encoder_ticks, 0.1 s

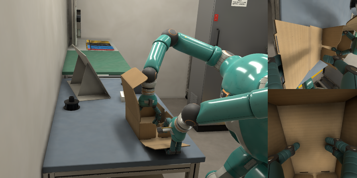R joints 138 41 -116 92 -62 57 54, 515 -28 16, -1 4 -100, -98 -20 0, 66, tips 0 -42 141, 12 41 142, -12 41 143. L joints 124 96 -113 121 -48 32 -61, 466 195 51, 17 -65 -74, 12 -73 67, 54, tips 0 35 132, 12 -37 135, -12 -36 135. Torso joints 371. Base. Camera 696 1137 566, -9 -95 -31, -100 8 5
3613,2513,733,3097,1338,2698,2665,66,0,-42,141,12,41,142,-12,41,143,3459,3144,757,3420,1506,2410,1358,54,0,35,132,12,-37,135,-12,-36,135,371,0,0,2048

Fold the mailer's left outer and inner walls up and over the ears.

3608,2515,723,3114,1317,2667,2684,68,0,-42,141,12,45,146,-12,41,143,3457,3137,778,3424,1533,2397,1353,63,0,39,137,12,-42,141,-12,-41,142,371,0,0,2048
